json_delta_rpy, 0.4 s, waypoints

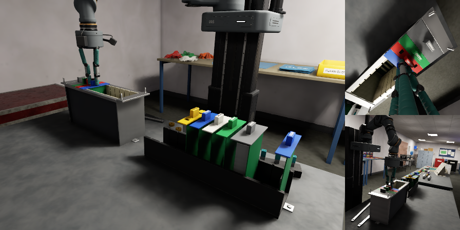R 549 -345 201, 0 -1 -100, 1 -100 1, 21. Base. Camera 1069 476 408, -74 -57 -36, -62 79 2

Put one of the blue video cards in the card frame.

{"arm": {"position": {"x": -0.2, "y": 2.5, "z": 9.8}, "rotation": {"roll": 0.1, "pitch": 0.1, "yaw": 0.5}, "grip": 0.27}}
